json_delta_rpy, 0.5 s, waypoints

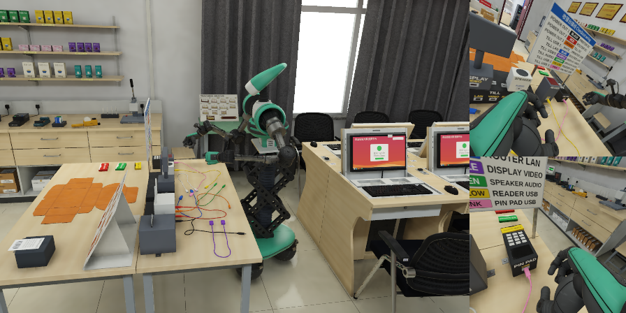R 536 -108 132, 32 30 -90, 69 -72 0, 12, tips 17 28 107, 17 65 108, 6 43 74, -10 40 66, -21 39 59. L 399 286 216, -14 -90 -41, -99 15 2, 12, tips 17 -28 106, 18 -66 108, 7 -44 74, -10 -40 66, -21 -39 59. Base. Camera 592 2205 934, -16 -92 -35, -99 16 3

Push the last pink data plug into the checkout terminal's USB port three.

{"right": {"position": {"x": 0.4, "y": 0.6, "z": 0.4}, "rotation": {"roll": -0.1, "pitch": 0.0, "yaw": 0.0}, "thumb": {"thumb_x": 0.1, "thumb_y": 0.0, "thumb_z": 0.0}, "index": {"index_x": -0.1, "index_y": -0.2, "index_z": 0.0}, "middle": {"middle_x": 0.0, "middle_y": 0.3, "middle_z": -0.2}, "ring": {"ring_x": 0.0, "ring_y": 0.1, "ring_z": 0.0}, "little": {"little_x": 0.2, "little_y": 0.0, "little_z": 0.0}}, "left": {"position": {"x": 0.0, "y": 0.2, "z": -0.4}, "rotation": {"roll": -0.1, "pitch": 0.0, "yaw": 0.0}, "grip": 0.13, "thumb": {"thumb_x": 0.1, "thumb_y": -0.1, "thumb_z": -0.2}, "index": {"index_x": -0.8, "index_y": -0.8, "index_z": -0.1}, "middle": {"middle_x": 0.0, "middle_y": 0.5, "middle_z": -0.2}, "ring": {"ring_x": -0.1, "ring_y": -0.2, "ring_z": -0.9}, "little": {"little_x": 0.7, "little_y": -0.1, "little_z": 0.2}}, "base": {"forward": 0.0, "left": 130.4, "turn_left": 0.0}}
